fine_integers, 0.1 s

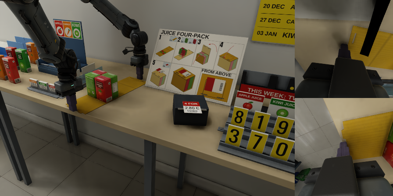R -11 -149 12, -1 0 -100, 72 69 -1, 0. L 300 148 12, 0 0 -100, -72 -69 0, 0. Base. Camera 181 -948 458, 13 88 -46, 99 -14 1
-1069,-14874,1205,-12281,-28882,92,0,29973,14785,1204,-28876,12275,-28,0,0,0,0

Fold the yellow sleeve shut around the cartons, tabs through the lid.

-851,-14754,1305,-12294,-28901,-30,109,29736,14670,1304,-28932,12298,-25,0,-19,-2,-1
